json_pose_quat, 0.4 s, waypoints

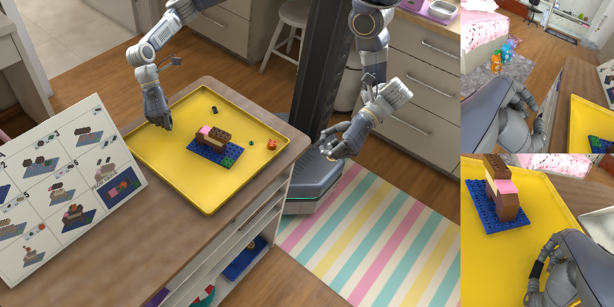R 584 -152 18, -20 16 -97, 63 78 0, 16, tips 17 25 107, 17 67 108, 6 43 67, -10 41 59, -21 41 54. L 449 309 166, 47 -67 -58, -82 -58 -1, 4, tips 17 -33 106, 18 -61 108, 7 -43 74, -10 -41 66, -22 -40 59. Base. Camera 1109 572 916, -49 -42 -77, -68 73 3
{"right": {"position": [0.584, -0.152, 0.018], "rotation": [0.121, -0.329, -0.935, -0.041], "gripper": 0.016, "thumb": [0.017, 0.025, 0.107], "index": [0.017, 0.067, 0.108], "middle": [0.006, 0.043, 0.067], "ring": [-0.010, 0.041, 0.059], "little": [-0.021, 0.041, 0.054]}, "left": {"position": [0.449, 0.309, 0.166], "rotation": [0.209, 0.788, -0.410, 0.410], "gripper": 0.004, "thumb": [0.017, -0.033, 0.106], "index": [0.018, -0.061, 0.108], "middle": [0.007, -0.043, 0.074], "ring": [-0.010, -0.041, 0.066], "little": [-0.022, -0.040, 0.059]}, "base": [0.000, 0.000, 0.000]}

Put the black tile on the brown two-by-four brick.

{"right": {"position": [0.575, -0.105, 0.081], "rotation": [0.121, -0.397, -0.908, -0.048], "gripper": 0.013, "thumb": [0.016, 0.026, 0.105], "index": [0.018, 0.064, 0.107], "middle": [0.006, 0.044, 0.067], "ring": [-0.010, 0.041, 0.060]}, "left": {"position": [0.449, 0.309, 0.165], "index": [0.019, -0.061, 0.107], "ring": [-0.010, -0.040, 0.066], "little": [-0.021, -0.040, 0.059]}}
